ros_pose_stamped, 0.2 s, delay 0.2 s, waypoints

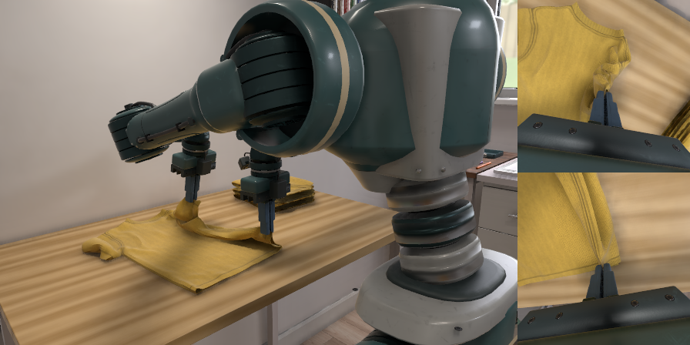R 323 5 860, 0 0 -100, 11 -99 0, 2. L 575 40 885, 20 4 -98, 20 -98 0, 3. Base. Camera -305 561 1186, 74 -63 -23, -65 -76 -2
right_pose: {position: {x: 0.3228, y: 0.0045, z: 0.8597}, orientation: {x: 0.999, y: 0.054, z: -0.002, w: 0.001}}
right_gripper: {position: 0.0022}
left_pose: {position: {x: 0.5753, y: 0.0402, z: 0.8848}, orientation: {x: -0.990, y: -0.099, z: -0.103, w: 0.010}}
left_gripper: {position: 0.0025}
base: {forward: 0.0000, left: 0.0000, turn_left: 0.000}

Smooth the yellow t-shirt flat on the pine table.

right_pose: {position: {x: 0.3205, y: 0.0220, z: 0.8464}, orientation: {x: 0.999, y: 0.052, z: -0.003, w: -0.001}}
right_gripper: {position: 0.0037}
left_pose: {position: {x: 0.5746, y: 0.0691, z: 0.8680}, orientation: {x: -0.987, y: -0.125, z: -0.096, w: 0.013}}
left_gripper: {position: 0.0041}
base: {forward: -0.0004, left: 0.0000, turn_left: 0.000}
